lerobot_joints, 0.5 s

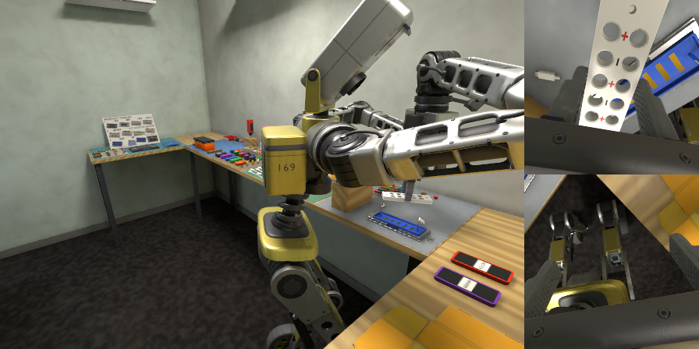R joints 116 50 -72 134 -51 104 -88, 240 -160 310, 0 0 -100, 0 -100 0, 110. L joints 96 35 -105 110 -89 78 53, 401 113 100, 0 0 -100, -36 -93 0, 47. Torso joints 393. Base. Camera -160 -718 498, 4 94 -33, 100 -6 -4
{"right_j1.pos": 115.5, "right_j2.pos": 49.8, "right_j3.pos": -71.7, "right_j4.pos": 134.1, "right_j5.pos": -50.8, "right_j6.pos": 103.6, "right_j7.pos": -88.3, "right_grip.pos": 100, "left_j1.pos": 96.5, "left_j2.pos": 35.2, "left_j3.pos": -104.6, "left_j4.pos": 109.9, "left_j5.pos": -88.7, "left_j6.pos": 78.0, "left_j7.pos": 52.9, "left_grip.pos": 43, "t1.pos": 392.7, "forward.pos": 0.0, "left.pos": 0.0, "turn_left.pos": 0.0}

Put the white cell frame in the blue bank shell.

{"right_j1.pos": 115.6, "right_j2.pos": 49.8, "right_j3.pos": -71.7, "right_j4.pos": 134.1, "right_j5.pos": -50.8, "right_j6.pos": 103.6, "right_j7.pos": -88.3, "right_grip.pos": 100, "left_j1.pos": 97.5, "left_j2.pos": 30.6, "left_j3.pos": -104.7, "left_j4.pos": 114.0, "left_j5.pos": -88.5, "left_j6.pos": 77.4, "left_j7.pos": 40.5, "left_grip.pos": 34, "t1.pos": 392.6, "forward.pos": -0.2, "left.pos": 0.0, "turn_left.pos": 0.0}
